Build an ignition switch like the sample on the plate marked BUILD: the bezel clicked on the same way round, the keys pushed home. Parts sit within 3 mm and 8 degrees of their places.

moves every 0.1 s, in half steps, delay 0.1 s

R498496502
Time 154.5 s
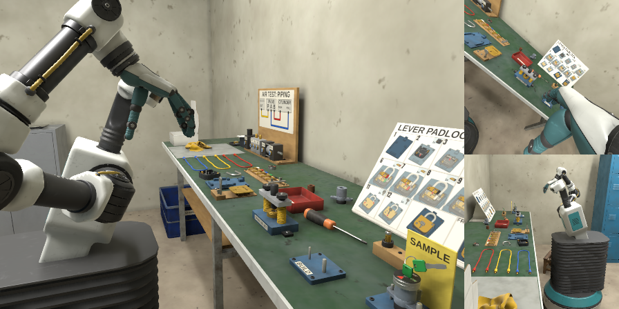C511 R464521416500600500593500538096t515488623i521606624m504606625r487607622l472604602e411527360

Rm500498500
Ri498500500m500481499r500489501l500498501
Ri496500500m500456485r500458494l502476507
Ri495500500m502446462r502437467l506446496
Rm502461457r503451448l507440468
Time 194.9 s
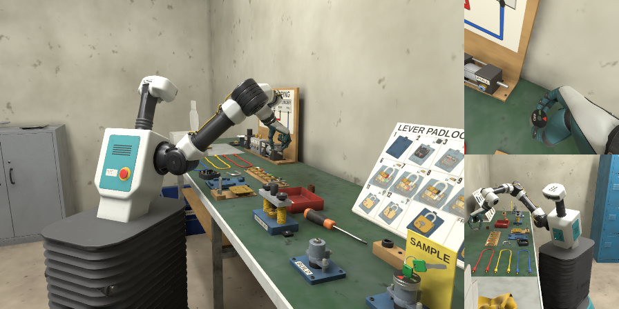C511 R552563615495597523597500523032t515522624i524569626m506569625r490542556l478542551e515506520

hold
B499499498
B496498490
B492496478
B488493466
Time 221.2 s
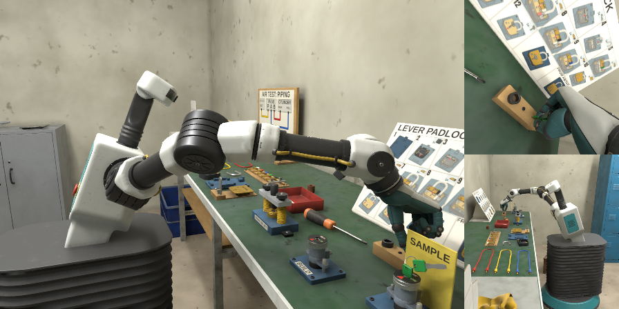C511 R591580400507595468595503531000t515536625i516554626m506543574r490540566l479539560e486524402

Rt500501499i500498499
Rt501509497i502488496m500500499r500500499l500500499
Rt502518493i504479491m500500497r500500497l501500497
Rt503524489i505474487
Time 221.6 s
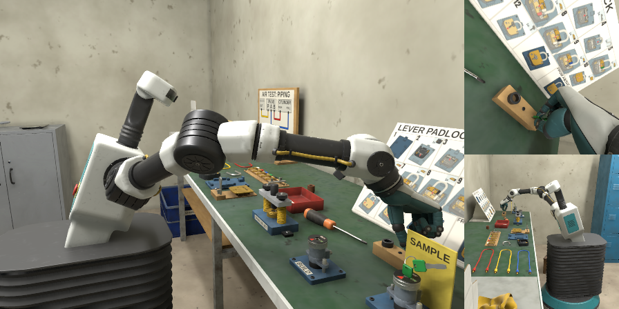C511 R591580400507595468595503531000t515538624i517552626m506543572r490540565l479539559e487524402

Rm500500497r500500497l501501497
Rt503524490m500500497r500500497l501500497
Rm500500497r500500497l500500498
Rm500500497r500500497l500500498
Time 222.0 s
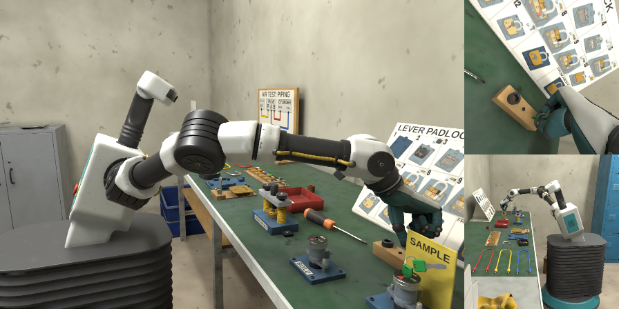C511 R591580400507595468595503531000t515538624i517552625m506543568r490540561l479539555e486524402

hold
Rm501500497r500501497l500501498
R496486501
R496472499
R496456499m500501498r499501499l500501499
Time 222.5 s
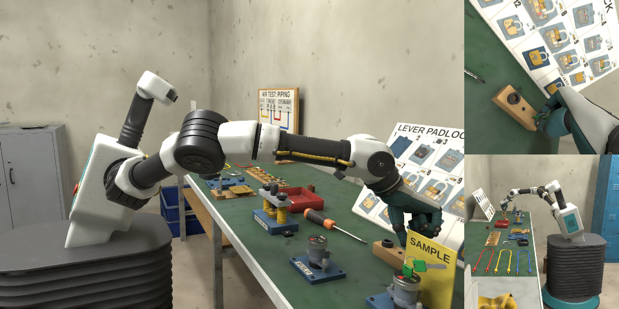C511 R591579400507595468595503531000t515538624i517552625m507543565r490541558l479540553e486523402

R496450499
R491446504498496500500
R485436513498492500500m500501499r500501499l500501499
R473432535498486500500
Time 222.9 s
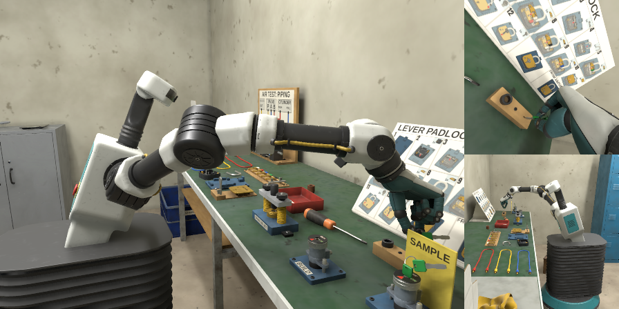C511 R591570400508594468595503532000t515538624i517551625m507544563r490542557l478541552e485520403

R453438562496480501500
R439448582496476501500
R434458587496474499500
R442466578496478499500
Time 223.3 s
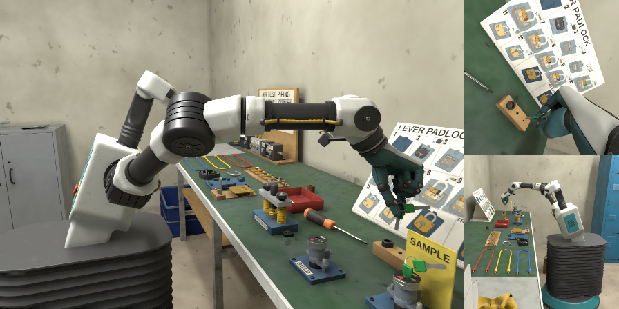C511 R583559412512594467589504545000t515538624i517551625m507545563r490542556l478542551e477513402

R456476559498484500500
R472484537498490502500
hold
R493496505
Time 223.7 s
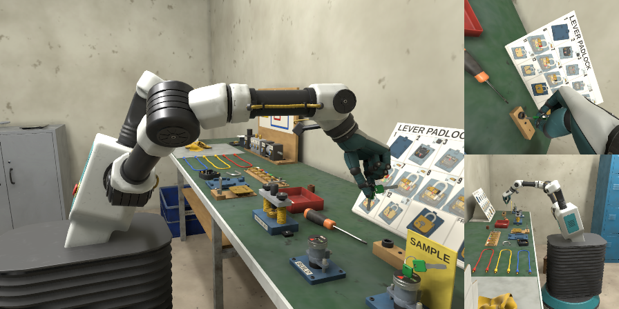C511 R575555422516593466584505553000t515538624i517551625m507545563r490542556l478542551e473510401

R496496501502500500500
R496496501
B500501499
B500508490
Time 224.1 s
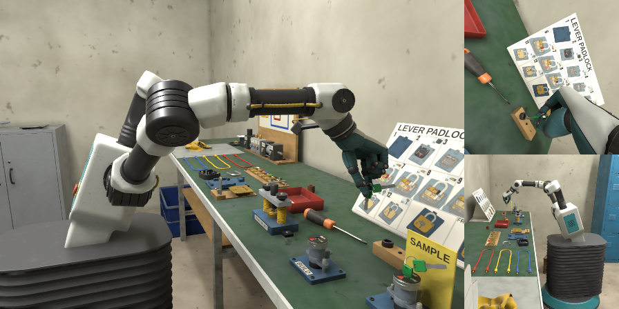C511 R575556422516593467584505554000t515538624i517551625m507545563r490542556l478542551e473510401

B500521473
B500535455
B500546442
B500550438
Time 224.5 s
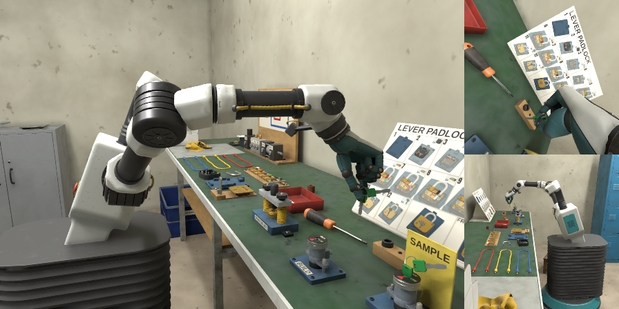C511 R565556415512593466589505546000t515538624i517551625m507545563r490542556l478542551e458510404

B500547442
B501539451
B501525467
hold
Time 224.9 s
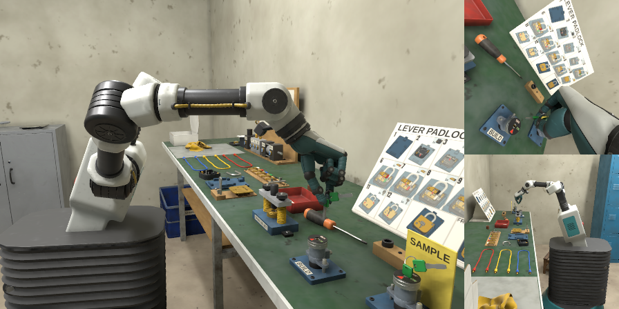C511 R545555407507593464595505531000t515538624i517551625m507545563r490542556l478542551e440511411

hold
Rt504524489r500501500
hold
hold
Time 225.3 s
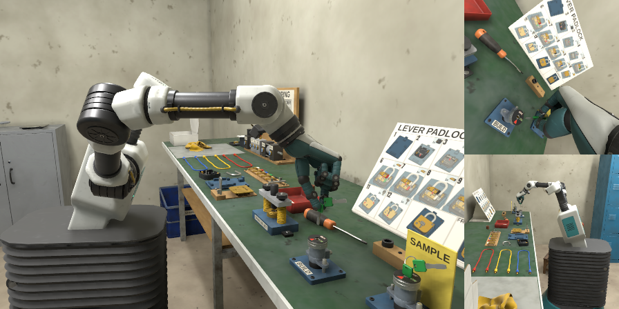C511 R544556404506593464595505530000t515538624i517551625m507545563r490543556l478542551e440511411

hold
hold
hold
R496512504
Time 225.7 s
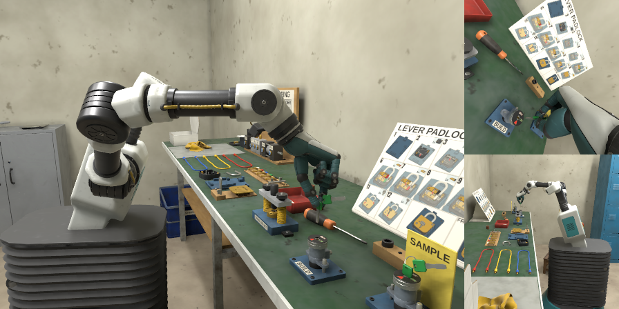C511 R544555405506593464595505530000t515538624i517551625m507545563r490543556l478542551e440510411

R494524506498500500500
R494528506
R496520504
R498512502
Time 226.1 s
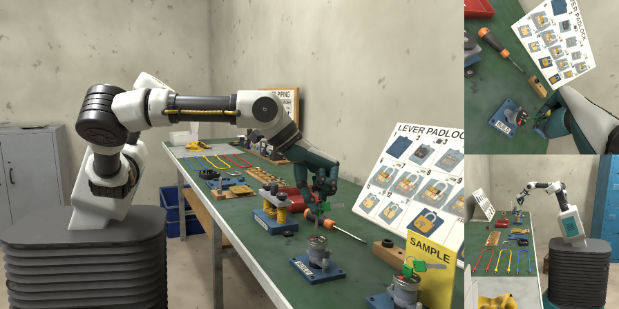C511 R544560406506593463595505530000t515538624i517551625m507545563r490543556l478542551e440512410

hold
R498500502
R496498502
hold
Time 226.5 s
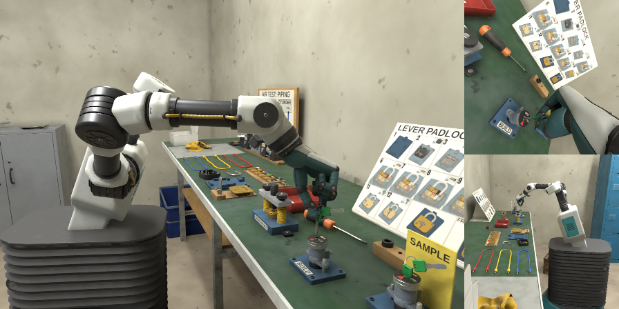C511 R544562406506593463595505530000t515538624i517551625m507545563r490543556l478542551e440512409

hold
hold
R498496502t505524489
hold
hold
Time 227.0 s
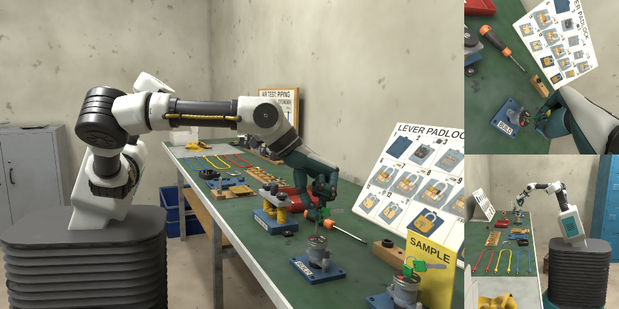C511 R544562406506593463595505530000t515538624i517551625m507545563r490543556l478542551e440512409

hold
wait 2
R496498500498504496500
R496500500498508494500
R498502500495510492500
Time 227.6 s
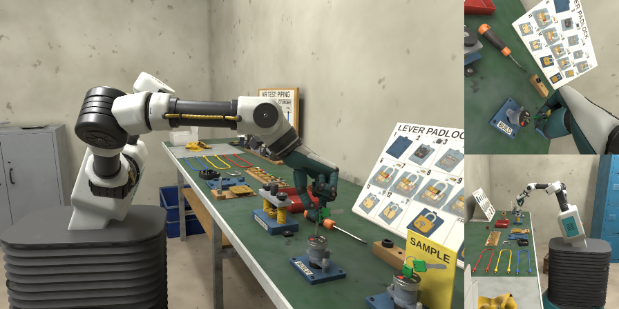C511 R544562405507592462596504528000t515538624i517551625m507545563r490543556l478542551e439513409

R498500500496510494500
hold
R496498502500504498500
hold
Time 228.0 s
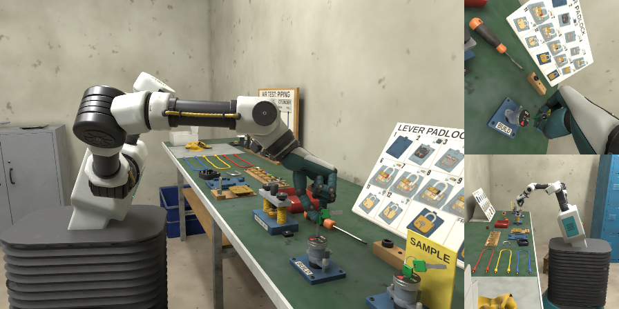C511 R544563405508591460597502523000t515538624i517551625m507545563r490543556l478542551e439512409

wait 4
R498496502
R500498502
R500502502
R498504502
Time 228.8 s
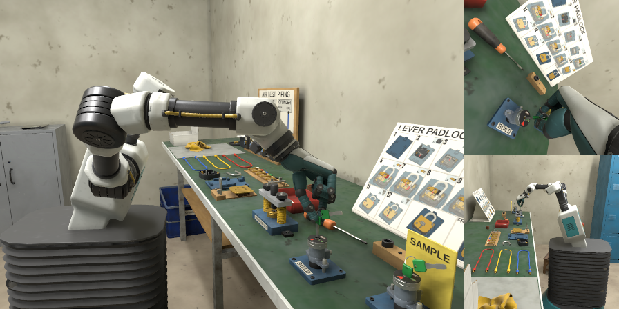C511 R544563405508592460597502523000t515538624i517551625m507545563r490543556l478542551e439512409

R496506502
R496506502
hold
R498498502498500500500
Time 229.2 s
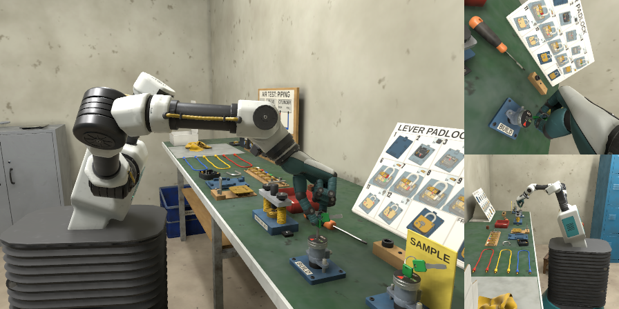C511 R544565405508592461597502523000t515538624i517551625m507545563r490543556l478542551e439513408

hold
hold
hold
R496506500
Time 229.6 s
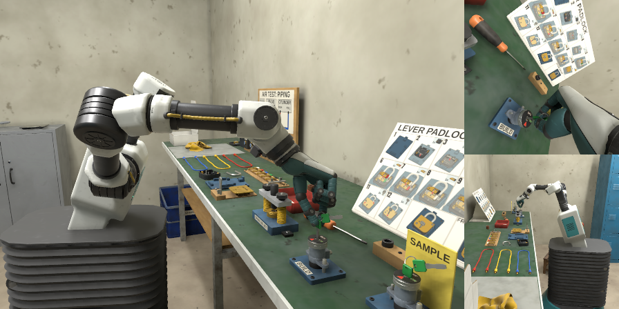C511 R544565405508591460597502523000t515538624i517551625m507545563r490543556l478542551e439513409

R496514500500498500500
R496522502
R498522502500498500500
R498520502
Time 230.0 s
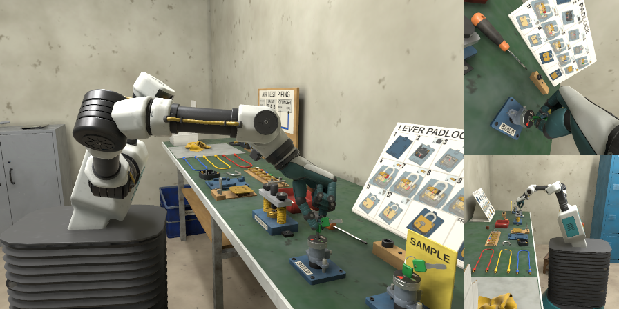C511 R544568405508591460597502524000t515538624i517551625m507545563r490543556l478542551e439514407

R498516502
R496514502
R496512502
hold
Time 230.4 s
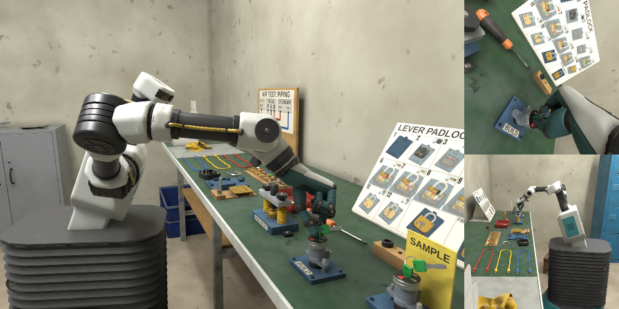C511 R544571405508591460597502524000t515538624i517551625m507545563r490543556l478542551e439516407

hold
R498502500t506524490i504476489
R498500500
R498498502
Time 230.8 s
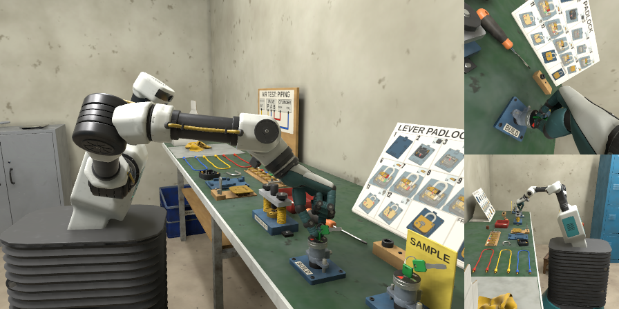C511 R544571405508591460597502524000t515538624i517551625m507545563r490543556l478542551e440516407

R498496502
hold
hold
Rt506526489i504477488
hold
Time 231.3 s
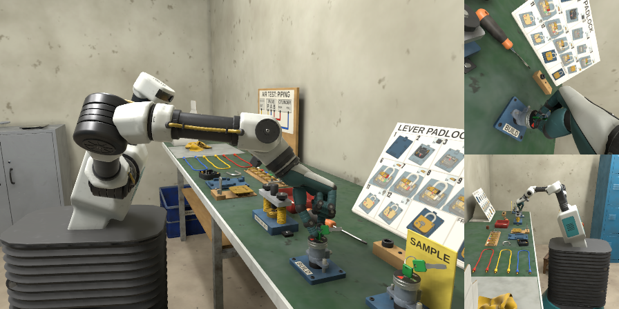C511 R544571405508591460597502524000t515537624i517551625m507545563r490543556l478542551e440515407

hold
hold
hold
Rt503513495i502488495
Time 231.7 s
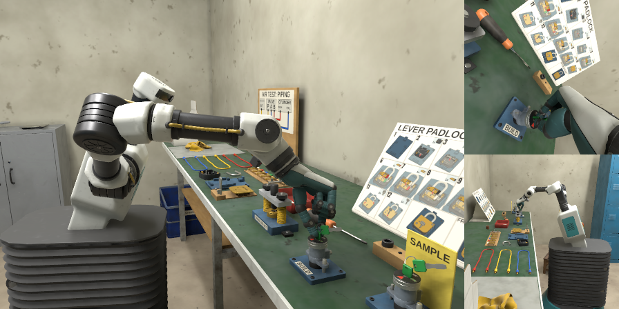C511 R544571405508591460597502524000t516538624i517551625m507545563r490543556l478542551e440515407

Rt500499500i500499500
Rt500498500i500502500
Rt500496500i500504500
Rt500491500i498515500m500499503r500499502l500499501
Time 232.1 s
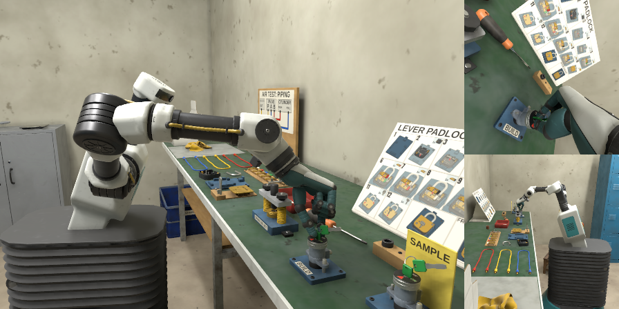C511 R544571405508591460597502524000t515534624i517552626m507545563r490543556l478542551e440515407

Rt500477499i498530498m500499506r500500504l501498505
Rt500481500i499537495r500499504l500499503
Rt500489500i500521497r500497504l501499505
Ri500502500m499500506r500498504l501499504
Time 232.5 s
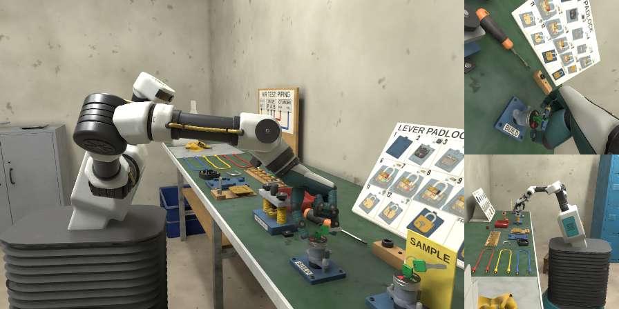C511 R544571405508591460597502524036t515514624i515587623m507544568r490541561l478540555e440515407

Ri500493502r500499505
Ri500494502l500500502
Ri500497501l500500501
R495488508
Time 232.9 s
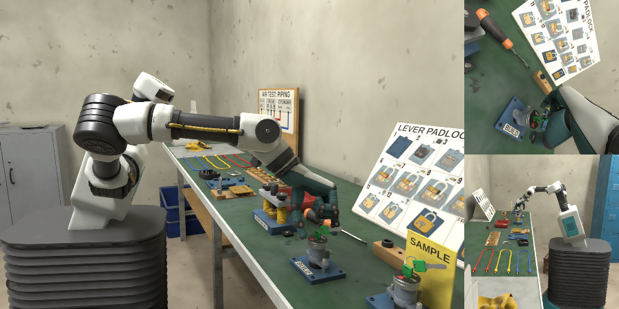C511 R544571405508591460597502524033t515514624i515580625m506544574r490540566l479540559e440515407

R489474521
R478454530
R460438533
R444430526
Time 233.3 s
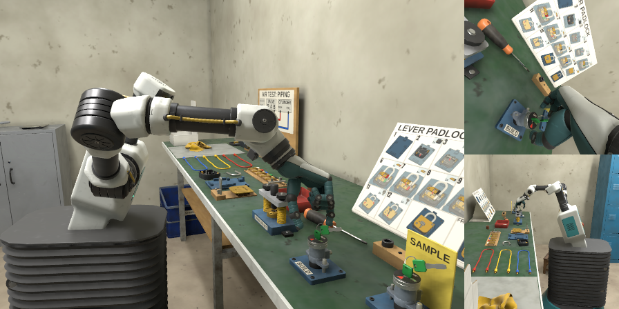C511 R541564410508591460597502524033t515514624i515580625m506544574r490540566l479539559e436512408

R435426516
R436430508
R448444503
R466462502
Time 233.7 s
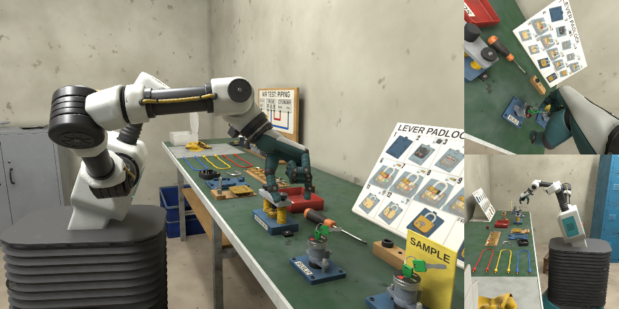C511 R529552412509591460597501524033t515514624i515579625m506544574r490540566l479539559e426512406

R484480501
hold
hold
hold
